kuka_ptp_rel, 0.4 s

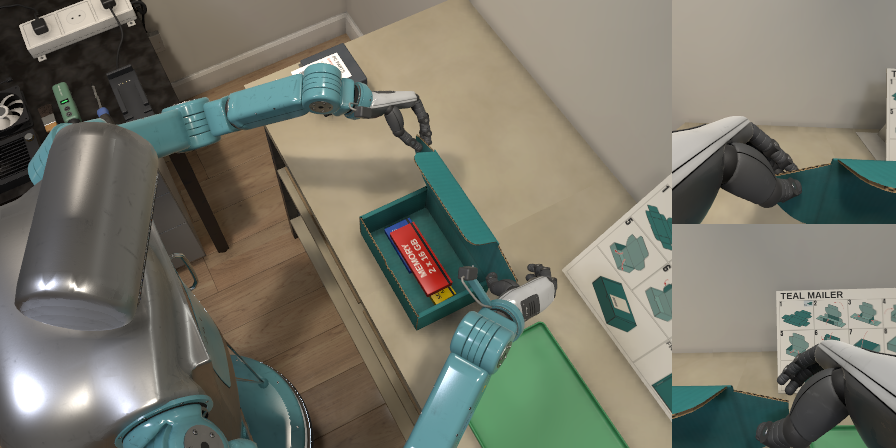R joints 48 31 -29 99 38 -65 67, 632 -160 190, 22 63 -74, 94 -33 0, 49, tips 16 14 125, 21 80 126, 4 76 125. L joints 48 29 -30 99 35 -65 69, 634 147 185, 23 -63 -74, -94 -34 0, 4, tips 15 -36 125, 22 -55 126, 4 -56 126. Torso joints 281. Base. Camera 232 -436 1209, 16 43 -89, 89 -44 -6

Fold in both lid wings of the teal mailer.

R: PTP_REL {A1 -0.51, A2 -0.55, A3 -0.21, A4 0.53, A5 -1.94, A6 -0.32, A7 1.63}
R: GRIP(35.7)
R: SET_thumb({thumb_x 0.1, thumb_y 5.4, thumb_z 0.0})
R: SET_index({index_x -0.1, index_y -8.3, index_z 0.0})
R: SET_middle({middle_x 0.0, middle_y -6.1, middle_z 0.0})
L: PTP_REL {A1 -0.28, A2 0.08, A3 0.13, A4 0.59, A5 -0.63, A6 -0.33, A7 0.69}
L: GRIP(0.5)
L: SET_thumb({thumb_x 3.7, thumb_y -27.4, thumb_z -13.6})
L: SET_index({index_x -1.9, index_y 18.4, index_z -9.9})
L: SET_middle({middle_x 0.8, middle_y 9.2, middle_z -4.9})
